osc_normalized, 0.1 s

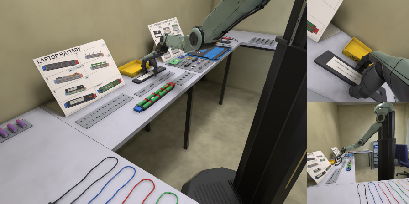R 342 -680 783, 0 1 -100, 65 -76 0, 63, tips 20 15 149, 31 97 150, 9 98 150, -13 48 80. Base. Camera 509 555 1334, -13 -84 -54, -99 16 -2

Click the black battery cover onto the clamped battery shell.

[-0.009, 0.007, -0.005, 0.000, 0.000, 0.000, -0.10, 0.000, 0.000, 0.000, 0.000, 0.000, 0.000, 0.000, 0.000, 0.000, 0.000, 0.000, 0.000, 0.000, 0.000, 0.000]
